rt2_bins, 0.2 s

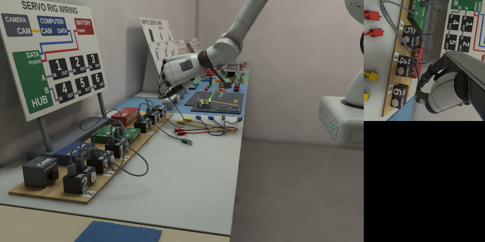R 718 -165 113, 55 -58 -60, 72 69 -1, 0, tips 27 56 175, 32 88 179, 8 53 98, -14 52 85, -30 52 79. Base. Camera 393 976 344, 22 -94 -28, -97 -23 1

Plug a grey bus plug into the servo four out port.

0 136 121 120 118 115 133 255 128 128 128 128 128 128 128 128 128 128 128 128 128 128 128 128 128 128
